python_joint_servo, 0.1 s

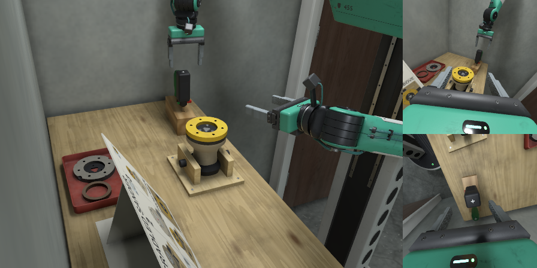R joints -9 111 -58 121 68 -23 147, 219 -572 258, -1 -1 -100, 93 -38 -1, 90. L joints -9 9 -37 113 72 -55 110, 313 -134 307, 1 -99 -17, -100 0 0, 85. Torso joints 929. Base. Camera 954 381 710, -56 -65 -52, -77 63 4
right.servo_j([-0.159, 1.935, -1.018, 2.106, 1.185, -0.401, 2.574])
right.gripper.move(0.090)
left.servo_j([-0.164, 0.152, -0.648, 1.976, 1.251, -0.960, 1.916])
left.gripper.move(0.085)
torso.move(0.929)
base.move(0.000, 0.000, 0.000)

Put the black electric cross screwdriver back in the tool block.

right.servo_j([-0.116, 1.993, -1.143, 2.156, 1.092, -0.324, 2.636])
left.servo_j([-0.166, 0.159, -0.644, 1.984, 1.256, -0.963, 1.917])
